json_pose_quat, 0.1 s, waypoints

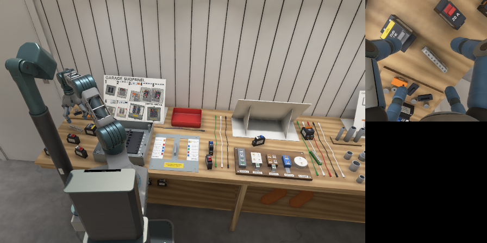R 577 366 939, -4 1 -100, 39 92 -1, 108, tips 0 -63 157, 63 0 158, 0 63 158, -63 0 158. Base. Camera -675 -241 1939, 76 -3 -65, -3 -100 1
{"arm": {"position": [0.577, 0.366, 0.939], "rotation": [0.021, -0.198, -0.980, 0.000], "gripper": 0.108, "thumb": [0.000, -0.063, 0.157], "index": [0.063, 0.000, 0.158], "middle": [0.000, 0.063, 0.158], "ring": [-0.063, 0.000, 0.158]}, "base": [0.000, 0.000, 0.000]}

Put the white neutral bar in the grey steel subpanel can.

{"arm": {"position": [0.594, 0.397, 0.910], "rotation": [0.023, -0.215, -0.976, -0.004], "index": [0.064, 0.000, 0.158], "middle": [0.000, 0.064, 0.158], "ring": [-0.064, 0.000, 0.158]}}
